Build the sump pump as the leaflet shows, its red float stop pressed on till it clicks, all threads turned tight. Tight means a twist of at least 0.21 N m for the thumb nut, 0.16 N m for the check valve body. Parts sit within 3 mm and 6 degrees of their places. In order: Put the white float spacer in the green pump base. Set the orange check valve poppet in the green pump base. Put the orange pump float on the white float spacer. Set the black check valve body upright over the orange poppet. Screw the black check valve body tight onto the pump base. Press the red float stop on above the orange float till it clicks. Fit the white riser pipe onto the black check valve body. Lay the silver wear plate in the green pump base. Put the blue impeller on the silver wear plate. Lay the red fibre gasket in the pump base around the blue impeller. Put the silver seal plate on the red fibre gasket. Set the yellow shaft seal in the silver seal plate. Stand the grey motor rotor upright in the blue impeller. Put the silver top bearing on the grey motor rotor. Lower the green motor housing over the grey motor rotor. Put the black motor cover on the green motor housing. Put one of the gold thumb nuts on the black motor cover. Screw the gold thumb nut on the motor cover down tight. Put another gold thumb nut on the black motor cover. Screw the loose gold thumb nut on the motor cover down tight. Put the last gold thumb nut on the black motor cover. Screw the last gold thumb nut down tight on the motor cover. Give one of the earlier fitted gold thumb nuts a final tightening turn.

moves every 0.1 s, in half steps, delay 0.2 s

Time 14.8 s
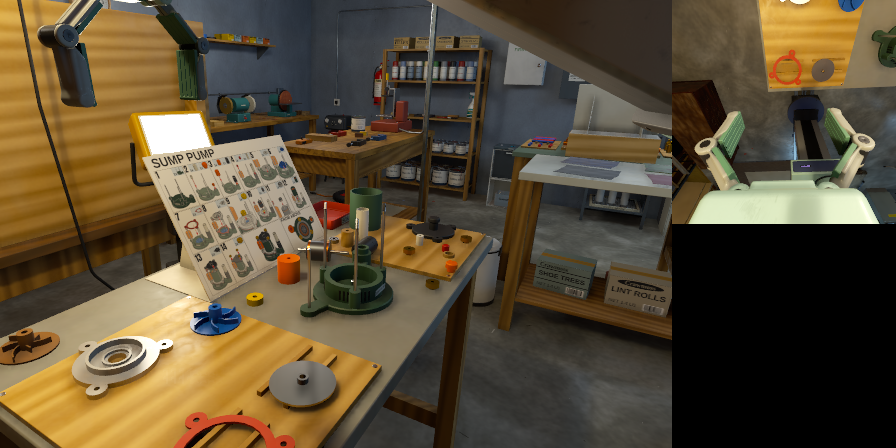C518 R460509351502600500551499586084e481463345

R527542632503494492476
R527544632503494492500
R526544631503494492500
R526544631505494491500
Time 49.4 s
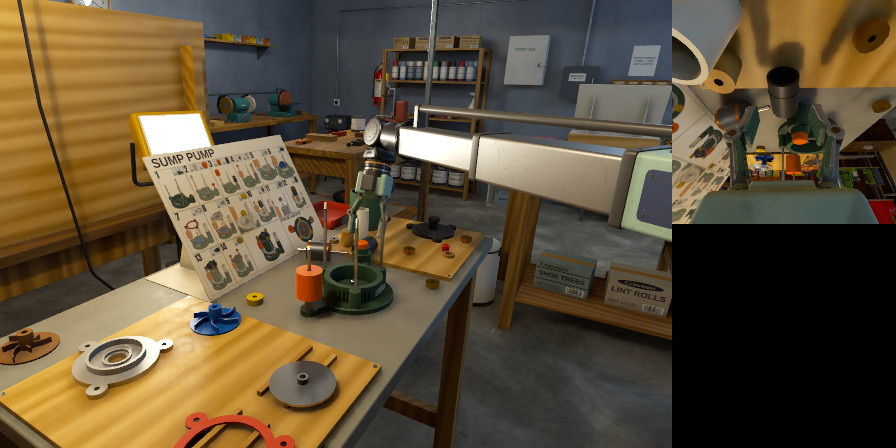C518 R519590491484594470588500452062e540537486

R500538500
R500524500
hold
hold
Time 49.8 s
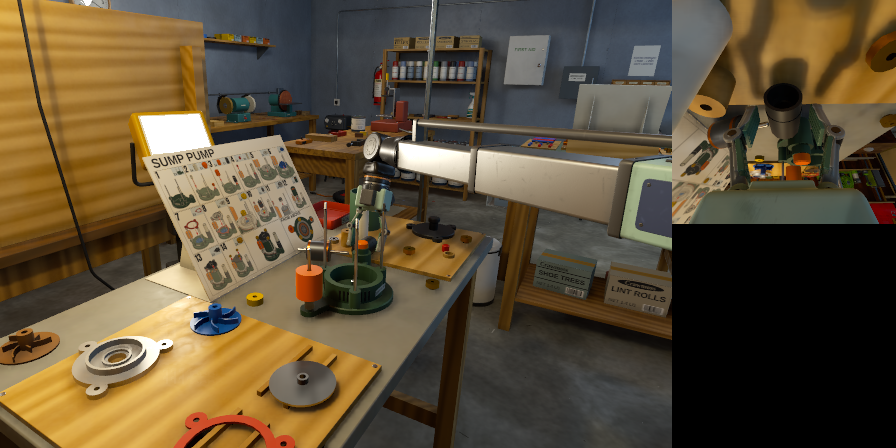C518 R519597491484594470588500452063e540542486

hold
R500500500500500500464
hold
hold
hold
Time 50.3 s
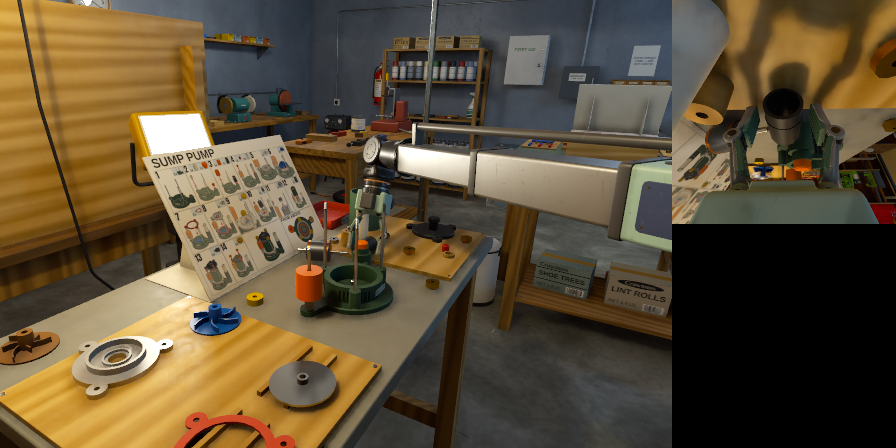C518 R519598491484594470588500452063e540543486

hold
hold
hold
hold
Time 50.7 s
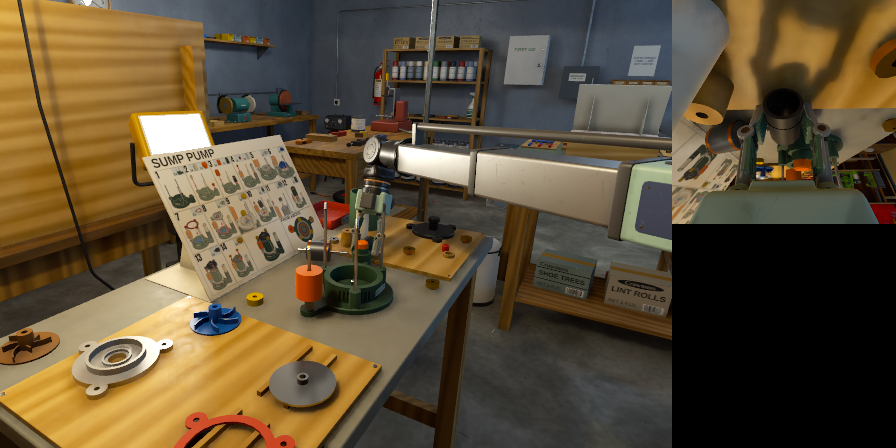C518 R519598491484594470588500452040e540543486

R500462500502498501500
R498428499505494504500
R499408494511486511500
R499418492518480519500
R499438489525474524500
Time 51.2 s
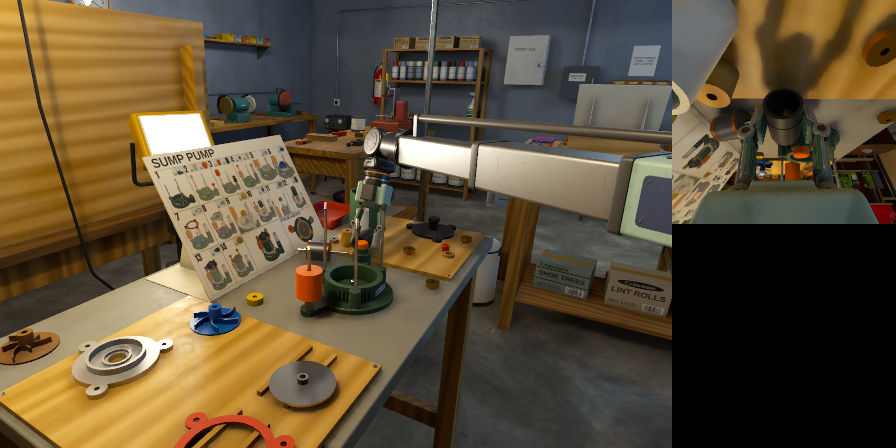C518 R519589491482594472589503455040e540535485

R499454489526472525500
R497466488525472527500
R497476490525472527500
R497482490525472527500
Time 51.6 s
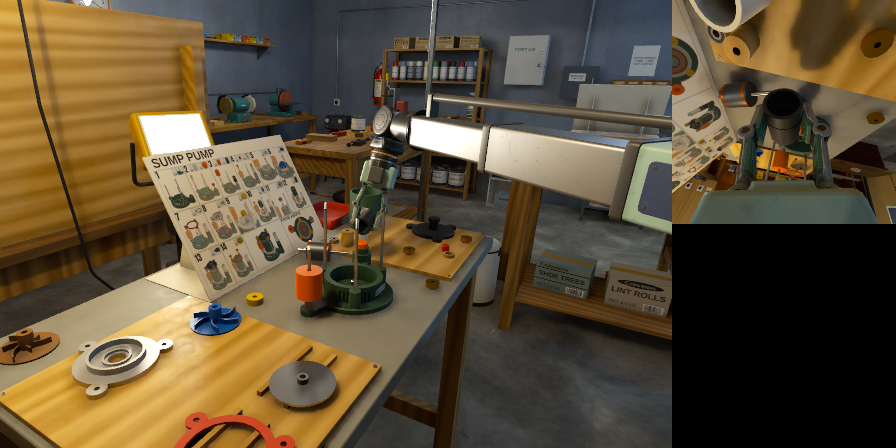C518 R518580489472594482593522472040e546527477

R497486490526472525500
R497488488526472525500
R497490488526472525500
R497492488526472525500
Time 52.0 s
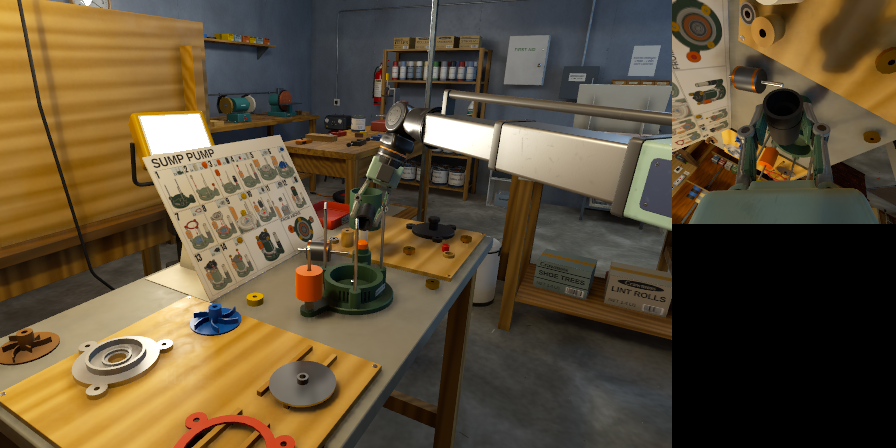C518 R518577487461591490592539492040e552526470

R499492489526472525500
R499492489526472525500
R497490488529472525500
R497490488530472523500
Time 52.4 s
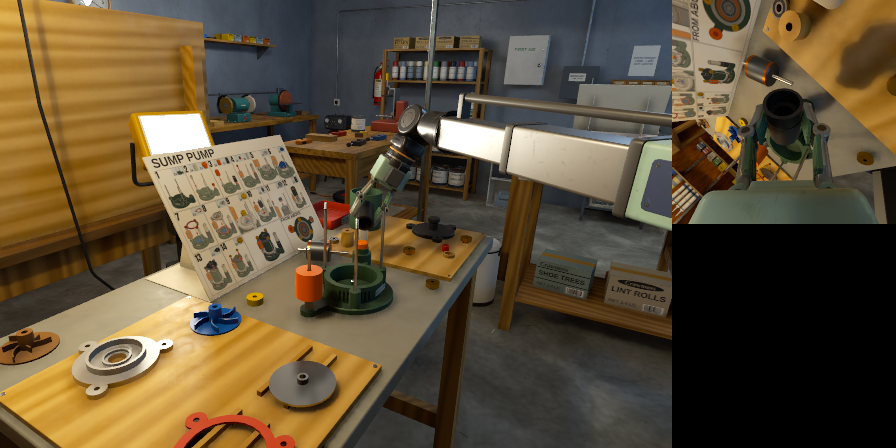C518 R518576486450586496586550511040e556527466

R497490488531472522500
R498490486531474522500
R498492486531476522500
R498492486533476520500
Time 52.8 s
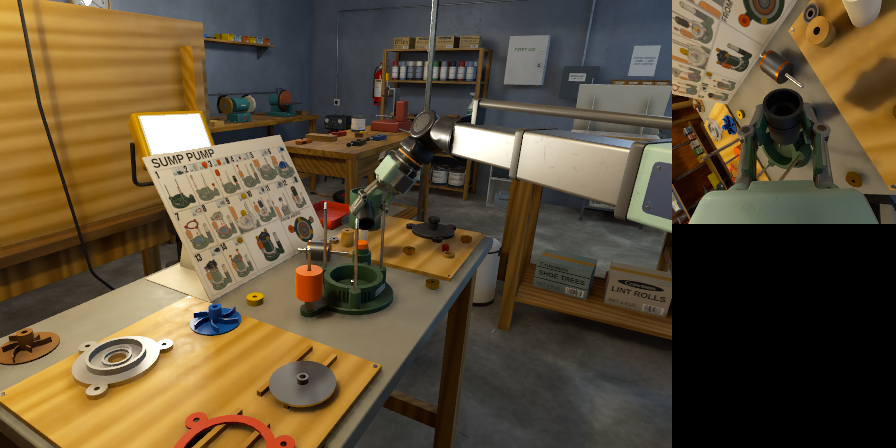C518 R517574484439579501575557534040e562529461

R498492486535476520500
R498490486537476518500
R498490486538478516500
R498490486538480516500
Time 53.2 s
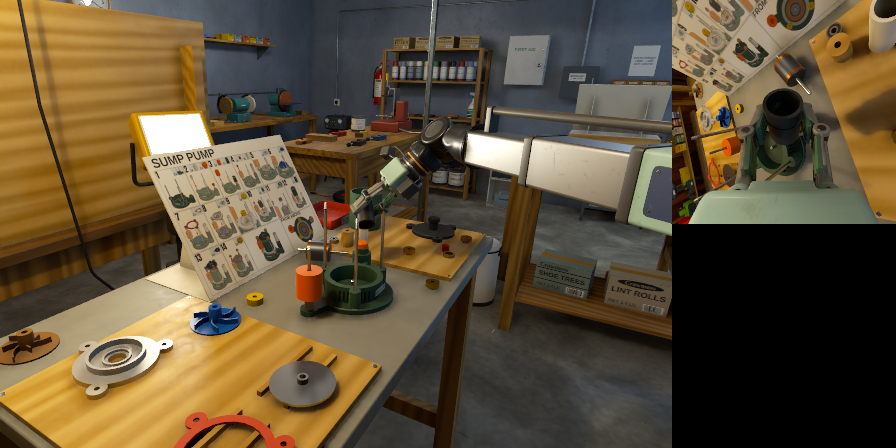C518 R517573481428569507559555558040e568533454

R497490485539482515500
R497488485539484515500
R498488483540484513500
R499490484541486512500
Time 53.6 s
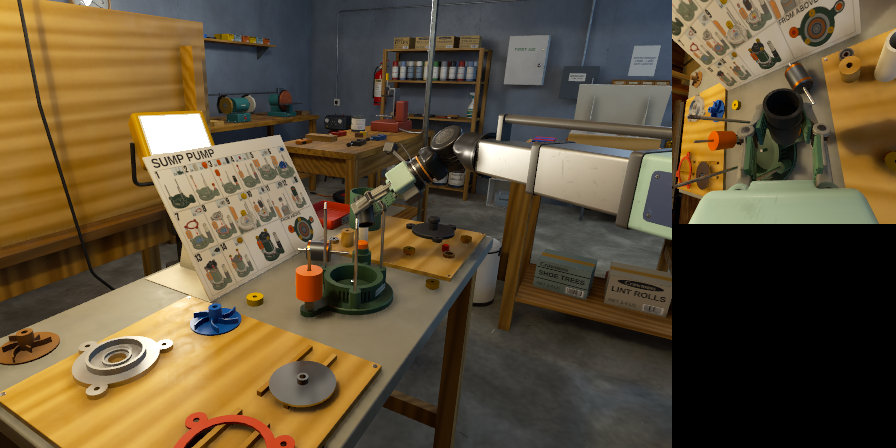C518 R516571479422561513548546574040e570535449

R499492484543486513500
R498496486543486513500
R498498486543486513500
R498504486541486512500
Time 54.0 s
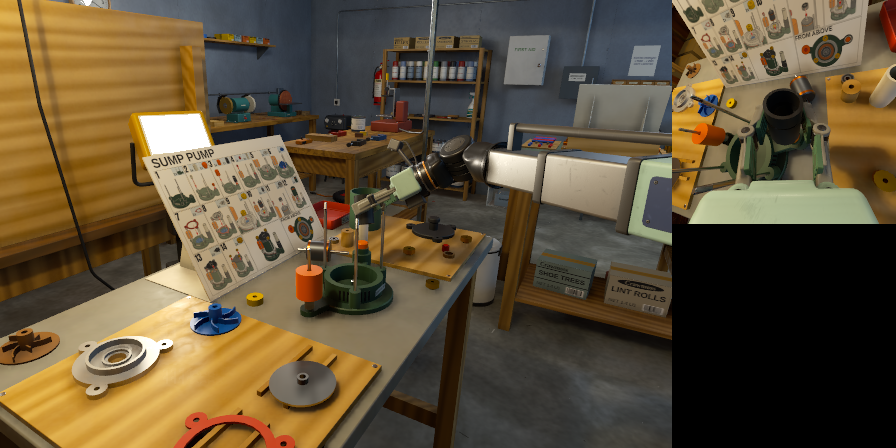C518 R516569476416551520538529587040e573538443

R499512484541488512500
R498526486537488511500
R499538489530490508500
R500534493
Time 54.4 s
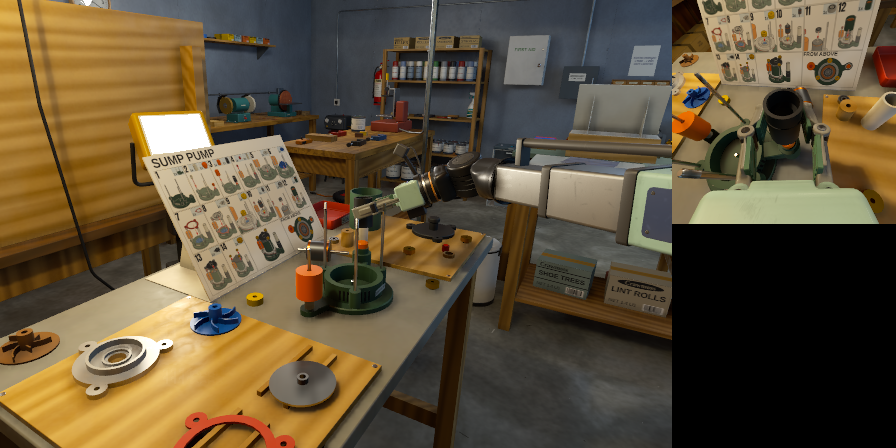C518 R515571473411538524529507596040e576547437

R500520497509498502500
hold
hold
hold
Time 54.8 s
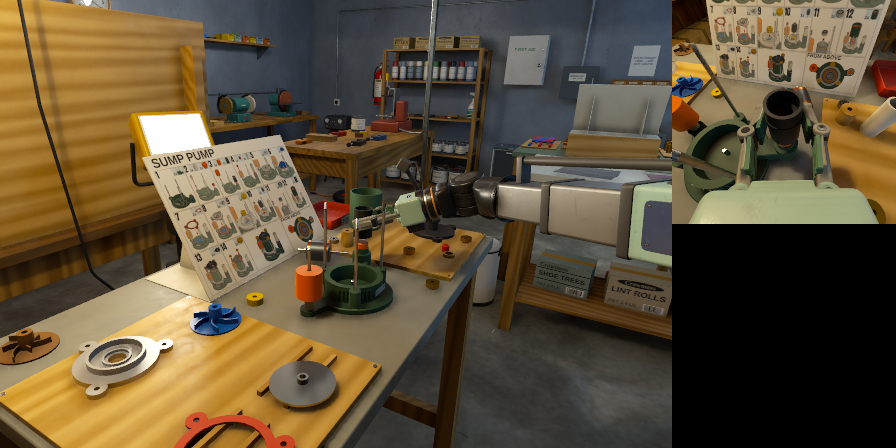C518 R515575472409534525526500596040e577552436

hold
R501504498
R501510498
R500514500
R500514500
R500514500
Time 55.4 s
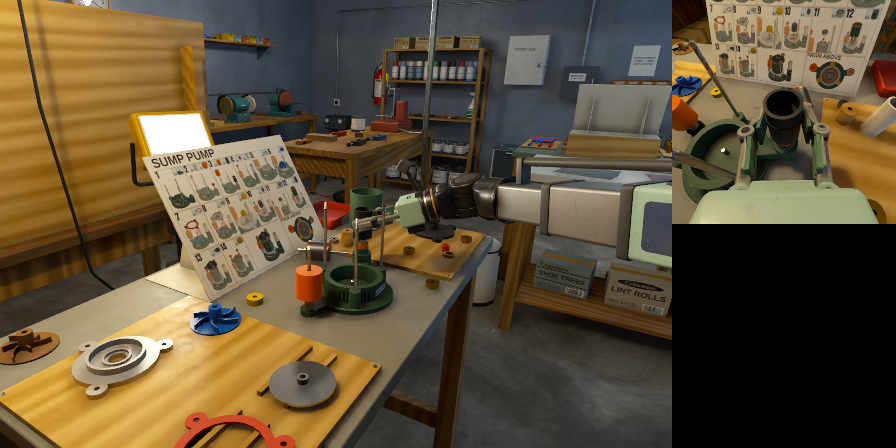C518 R515576472409534525526499596040e577553435

R500514500
R500514500
R500514500
R500514500
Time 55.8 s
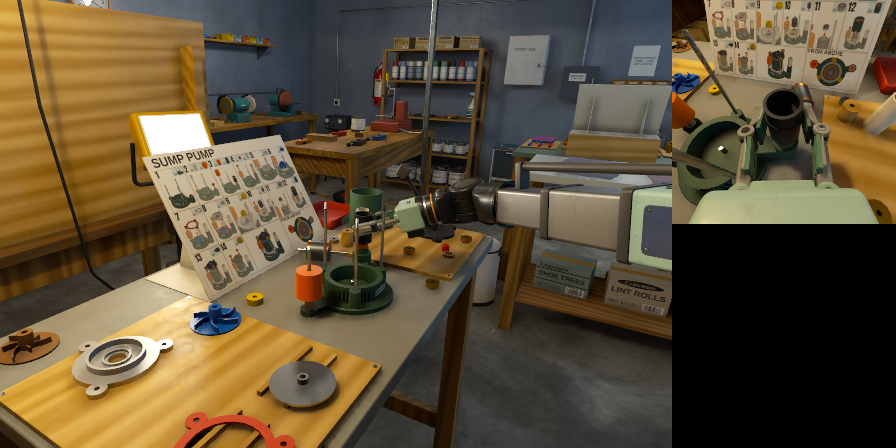C518 R515578472409534525526500596040e577555435

R500514500
R500514500
R500516500
R500516500
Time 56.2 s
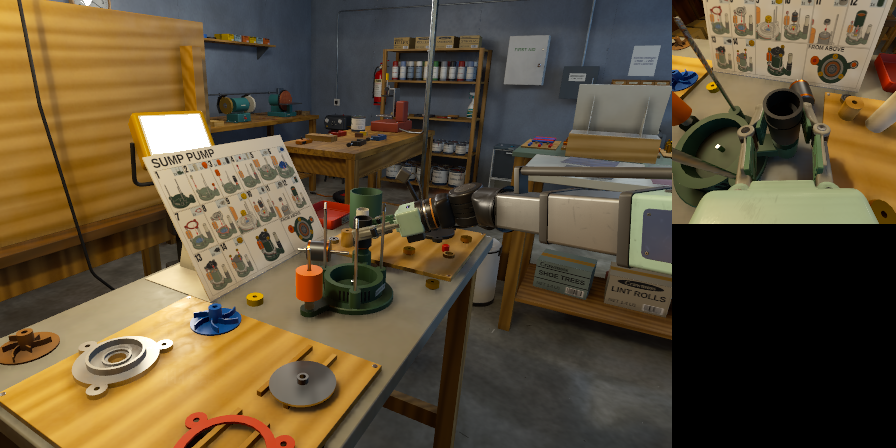C518 R515581472409534525526499596040e577557436

R500512500
hold
R500500500
hold
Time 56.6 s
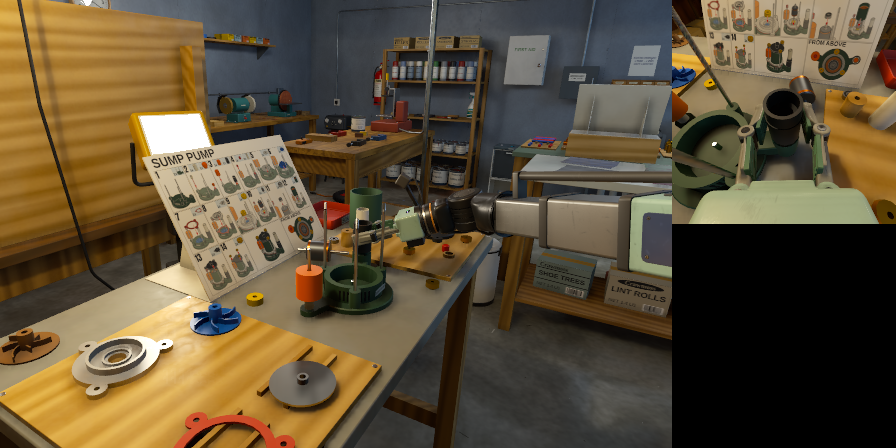C518 R515583472409534525526500596040e577559436

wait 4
R500500500500500500511
hold
hold
hold
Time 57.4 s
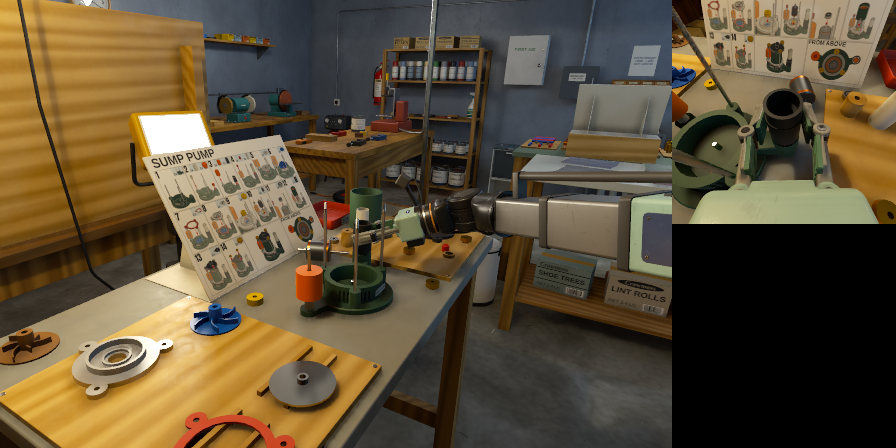C518 R515583472409534525526500596045e577559436

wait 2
R500462500
R500424500500498497500
R501398498502496491500
R500400500502492484500
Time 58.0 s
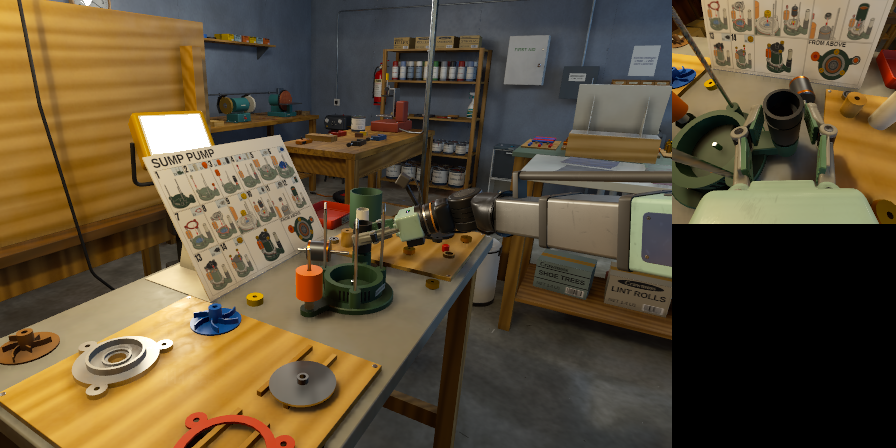C518 R515582473409534525526500596052e577558436

R498424499502486474500
R497450500503480467500
R497472500505478461500
R499484502506478459500
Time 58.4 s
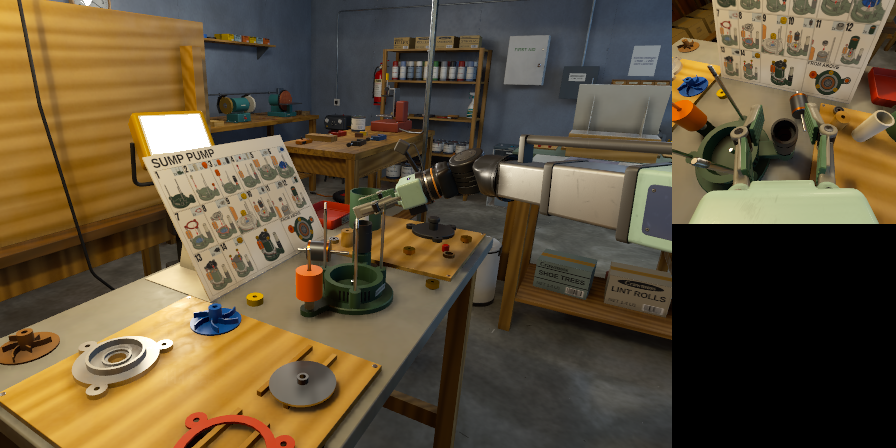C518 R515566472412542521522497597052e576541437

R500490500506478459500
R500494500505478461500
R500496500503478460500
R500498500504476458500
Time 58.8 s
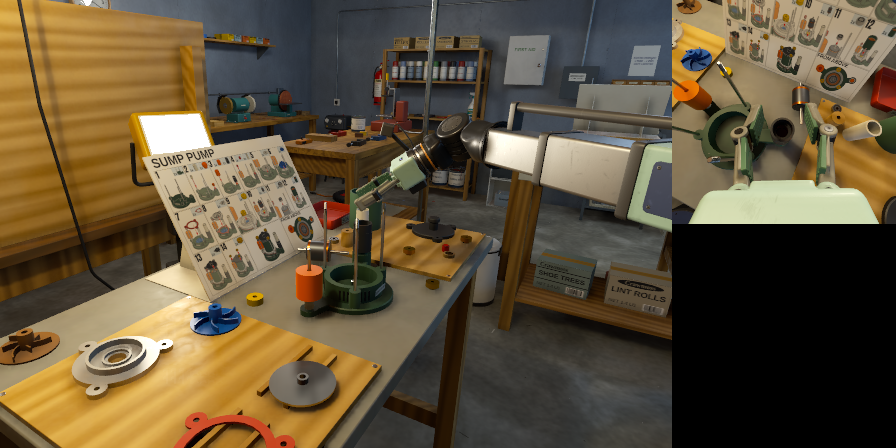C518 R515562472421561512508490599052e570528443

R500498500504476458500
R500500500504476458500
R500500500506478459500
R500502500506478459500
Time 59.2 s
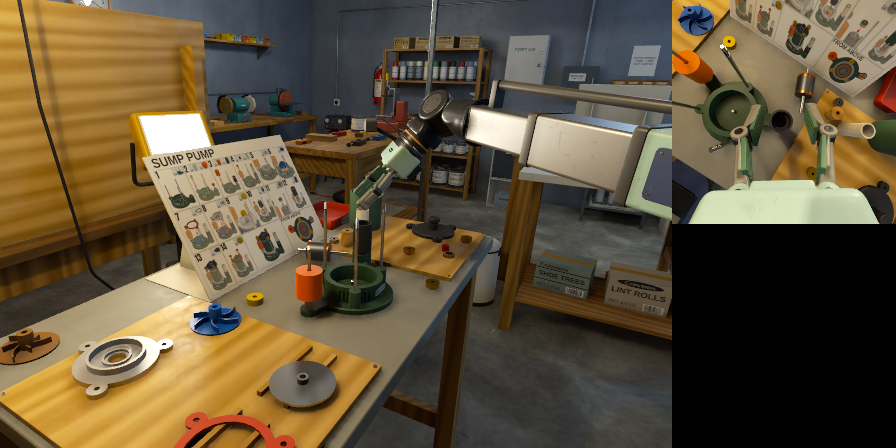C518 R515562472440580503489488599052e560518449

R500504500504478458500
R502504501504478458500
R500506500504478458500
R500510500504478458500
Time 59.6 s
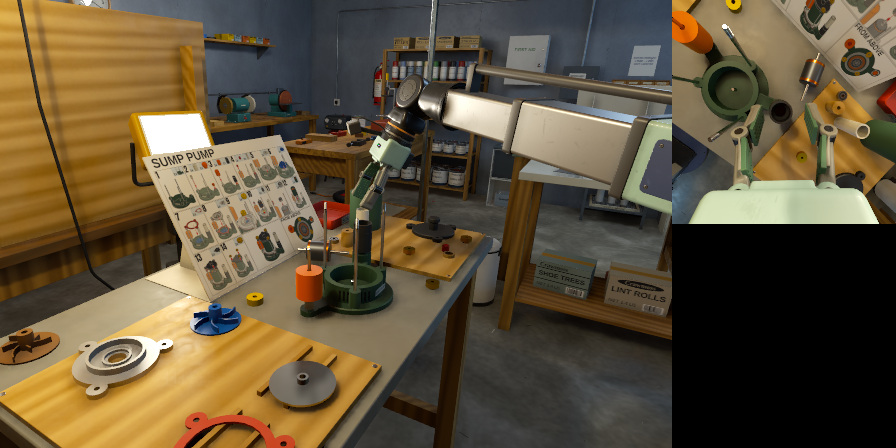C518 R515562472457591500475488596052e552513451

R500516500504478458500
R502524501505478461500
R502548501504480465500
R502570501505484471500
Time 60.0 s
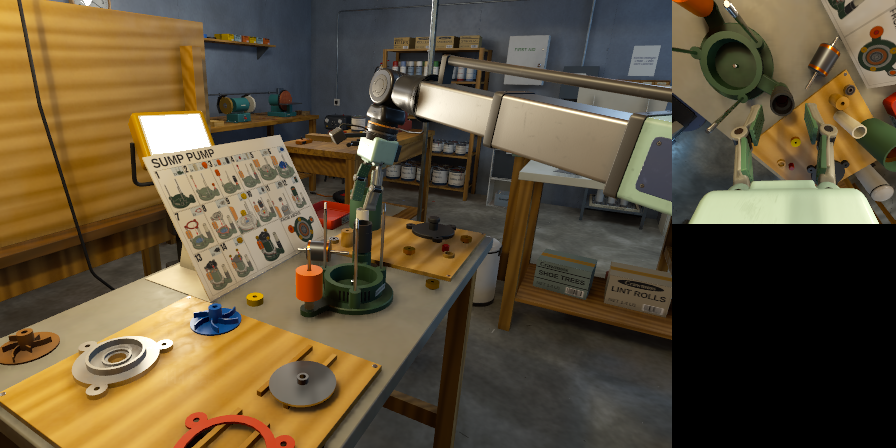C518 R515563472481598498461494592052e540511452

R500582500502490481500
R500576500502488491500
R500552500500454497500
R500526500500414500500
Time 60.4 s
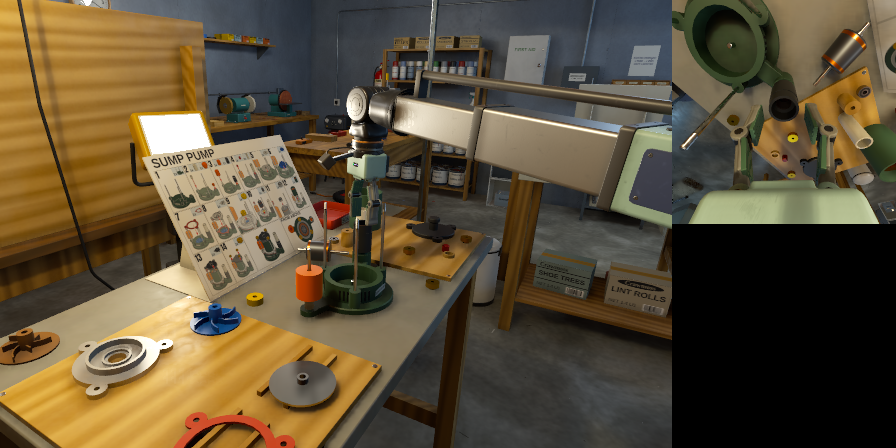C518 R515574472499600500451500587052e531519452

R500508500500384500500
R500500500500380500500
R500500500500412500500
R500500500500452500500
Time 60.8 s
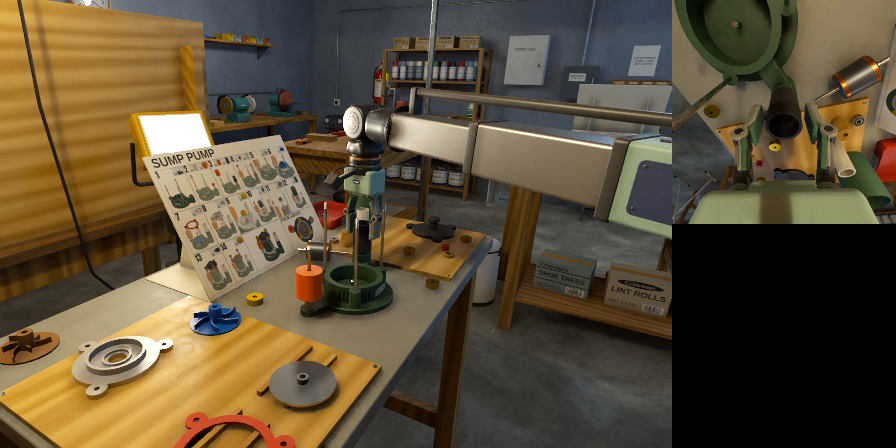C518 R516580472500600500415500553052e530524452

hold
hold
hold
hold
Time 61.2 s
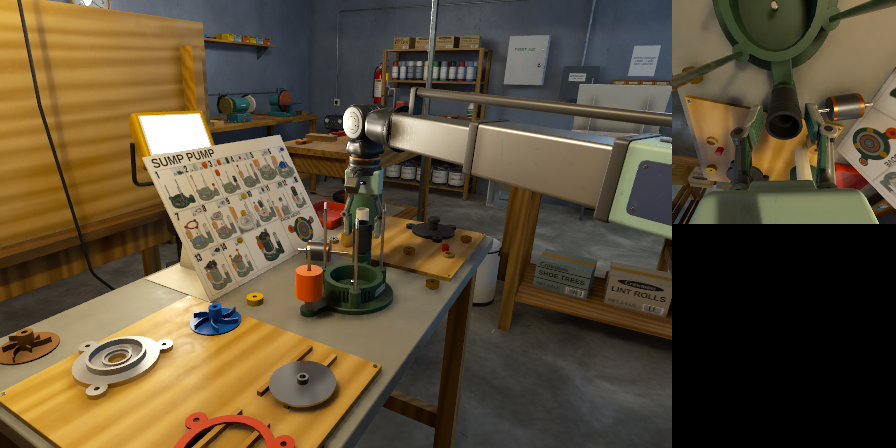C518 R516580472500600500403500526052e530524452

R500500500500500500460
R500500500500500500460
R500500500500500500460
hold
R501500498500500500460
R501500498500500500490
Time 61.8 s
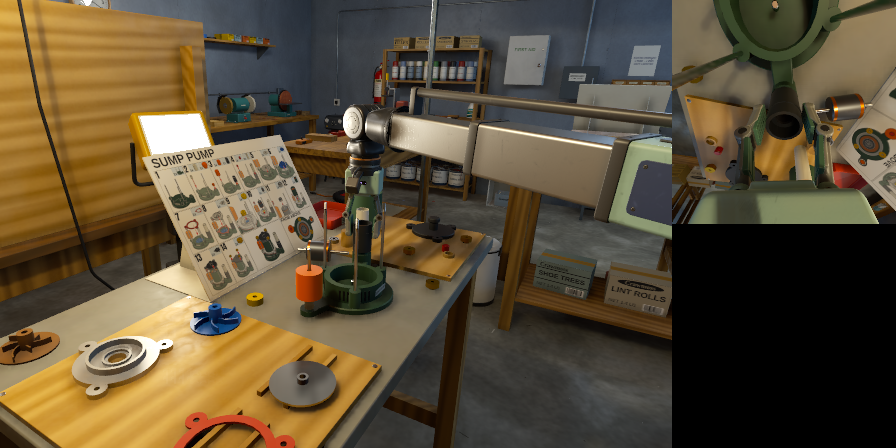C518 R515580472500600500403500526041e530524452

R500500500500524500490
R500500500500566500490
R500500500500606500500
R500500500500626500500
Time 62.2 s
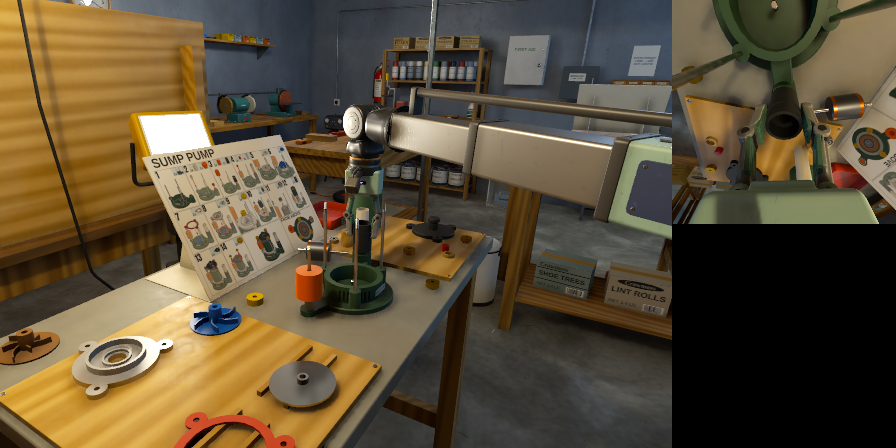C518 R515580472500600500404500529041e530524452

R501500498500634500500
R501500498500636500500
R501500498500636500500
R500500500501636498500
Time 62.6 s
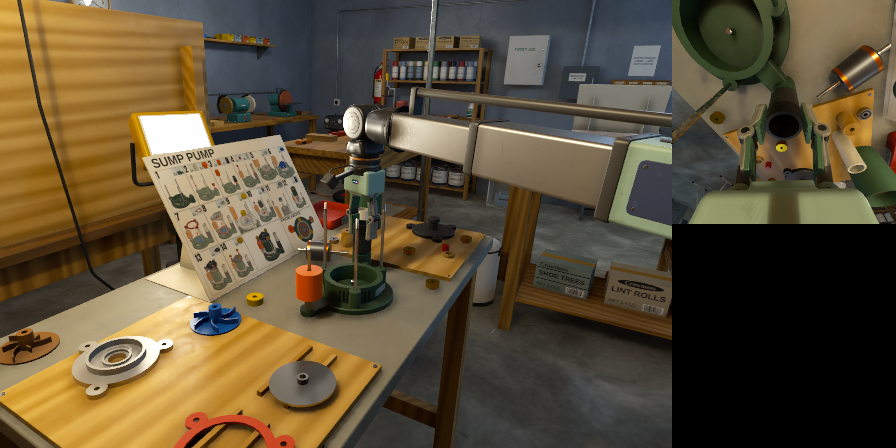C518 R515580472500600500443500582041e530524452

R500500500501634498500
R500500500501634498500
R501500498501636498500
R501500498501636498500
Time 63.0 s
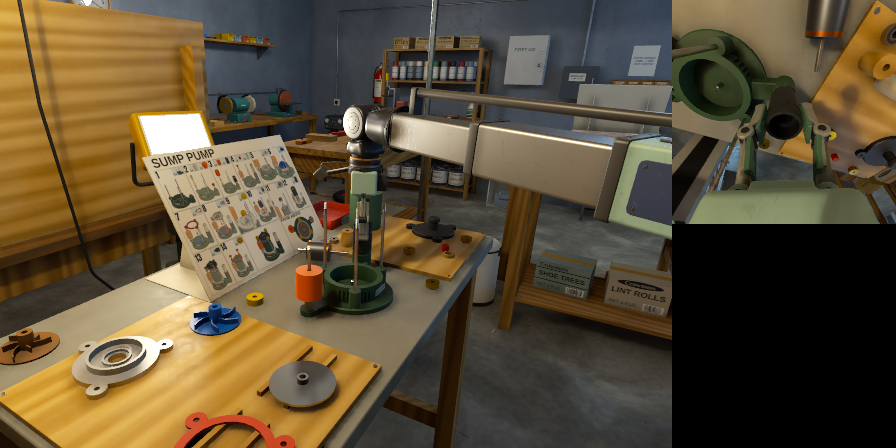C518 R515580472500600500528500596041e530524452

R501500498501636498500
R501500498501636498500
R501500498501636498500
R501500498501636498500
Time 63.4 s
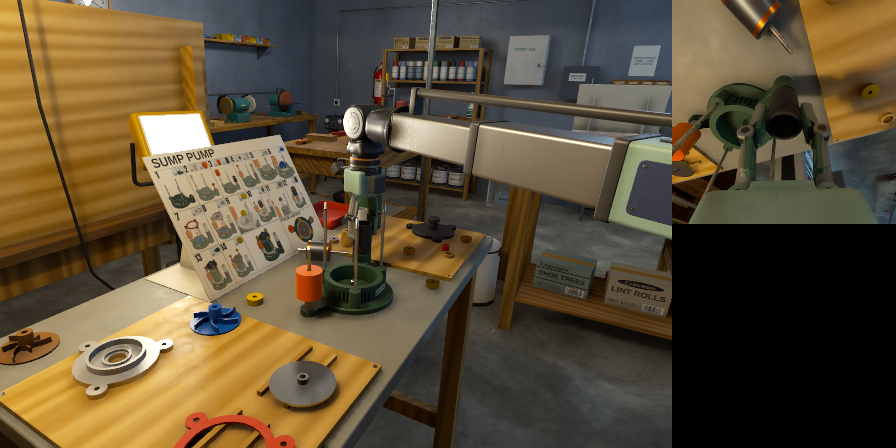C518 R515580472500600500588500547041e530525452

R501500498501636498500
R500500500501636498500
R500500500500636497500
R500500500500634497500
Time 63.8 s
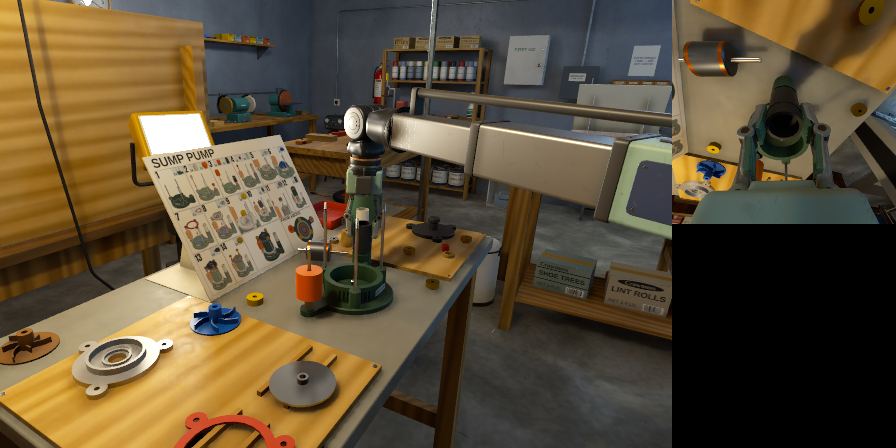C518 R515580472500600500595500469041e530525452

R501500498498634499500
R501500498498636499500
R501500498498636499500
R500500500498636499500
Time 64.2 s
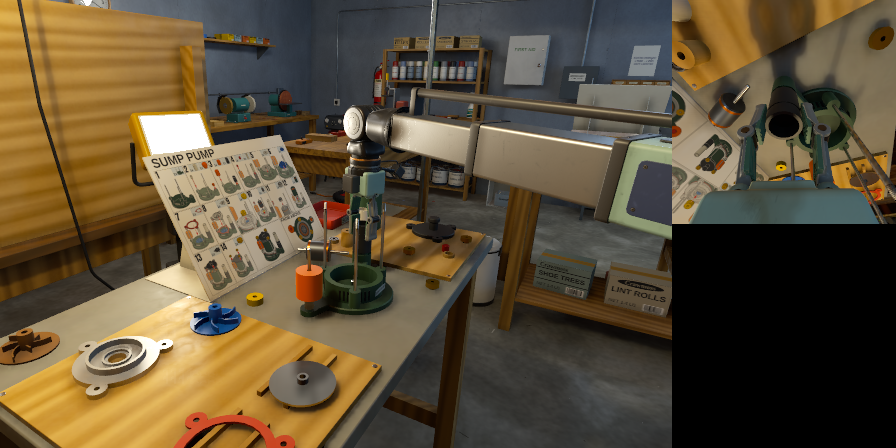C518 R515580472500600500545500410041e530525452

R500500500500636500500
R500500500500636500500
R500500500500612500500
R500500500500570500500
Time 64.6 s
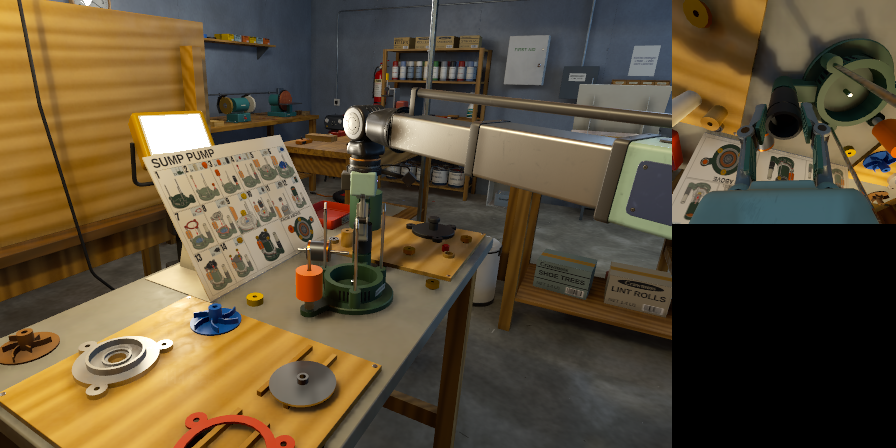C518 R515581472500600500467500406041e530525452

hold
hold
hold
hold
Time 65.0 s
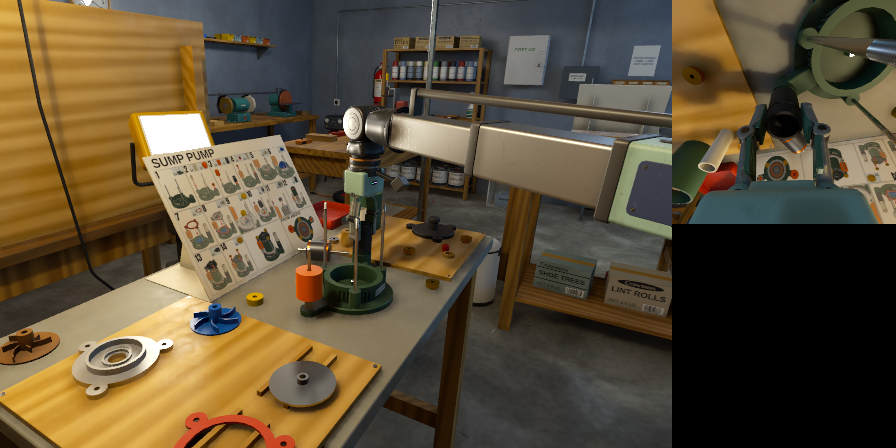C518 R515581472500600500432500426041e530525452

R501500498500500500510
hold
hold
hold
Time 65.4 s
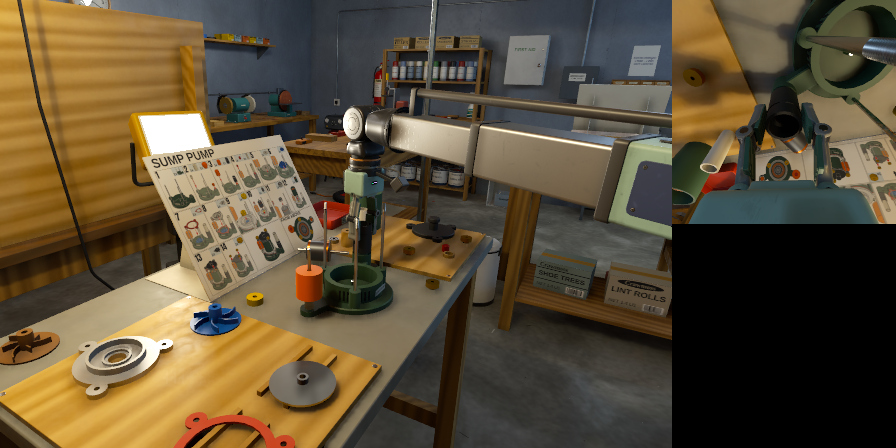C518 R516581472500600500432500427051e530525452

R499500502500492500500
R499500502500454500500
R500500500500408500500
R500500500498376499500
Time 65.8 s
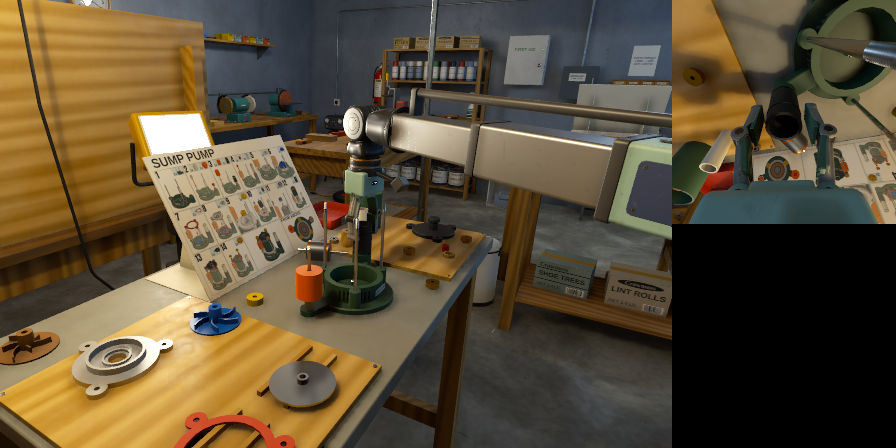C518 R516581472500600500438500422051e530525452

R500500500498364499500
R500500500500360500500
R500500500499358502500
R500500500499358502500
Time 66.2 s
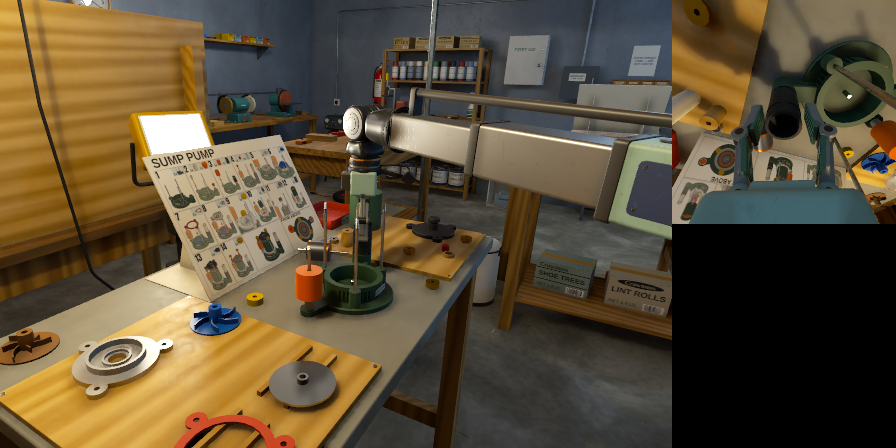C518 R515581472501600500508500400051e530525452

R500500500500358500500
R500500500500358500500
R500500500500358500500
R500500500498358499500
